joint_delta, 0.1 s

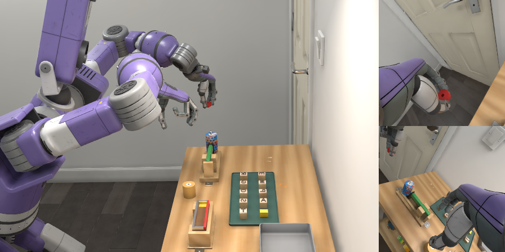R joints 144 11 -85 115 -105 86 -94, 417 112 214, -1 0 -100, 94 35 -1, 62, tips 15 9 124, 24 85 126, 6 86 125, -10 40 66. L joints -3 112 38 114 69 -89 101, 491 413 160, 0 0 -100, -47 -88 0, 19, tips 15 -28 124, 24 -62 126, 6 -63 125, -10 -42 56. Torso joints 327. Base. Camera 614 -1277 796, -11 91 -39, 99 8 -8

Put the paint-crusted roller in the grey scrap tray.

R465440482398464431395483t500504500i500498500m500498500r499500500 L545432477457464503398486t502483495i498508497m501508497r500500500 B500500500
